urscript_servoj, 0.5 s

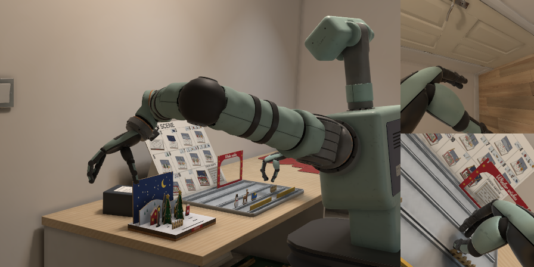R joints 21 75 -8 81 91 -58 15, 534 -538 73, 6 1 -100, 100 0 6, 14, tips 12 26 105, 17 52 106, 3 52 105. L joints 101 90 -88 113 106 -122 120, 478 430 233, -23 29 -93, -73 -68 -3, 81, tips 13 10 103, 18 -89 104, 3 -90 105. Torso joints 215. Base. Camera -348 1404 508, 52 -84 -13, -85 -53 4
servoj([0.3584, 1.3027, -0.1433, 1.4204, 1.5865, -1.0167, 0.2688]) # right
rq_move(211) # right
set_thumb([0.012, 0.026, 0.105]) # right
set_index([0.017, 0.052, 0.106]) # right
set_middle([0.003, 0.052, 0.105]) # right
servoj([1.7616, 1.5753, -1.5349, 1.9788, 1.8452, -2.1230, 2.1008]) # left
rq_move(0) # left
set_thumb([0.013, 0.010, 0.103]) # left
set_index([0.018, -0.089, 0.104]) # left
set_middle([0.003, -0.090, 0.105]) # left
set_torso([0.215])
set_base([0.000, 0.000, 0.0000])

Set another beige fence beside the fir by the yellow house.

servoj([0.3966, 1.2564, -0.1261, 1.2134, 1.6754, -1.0191, 0.0399]) # right
set_thumb([0.013, 0.025, 0.105]) # right
set_index([0.017, 0.052, 0.105]) # right
set_middle([0.003, 0.053, 0.105]) # right
set_thumb([0.013, 0.011, 0.103]) # left
set_base([0.000, 0.000, 0.0002])
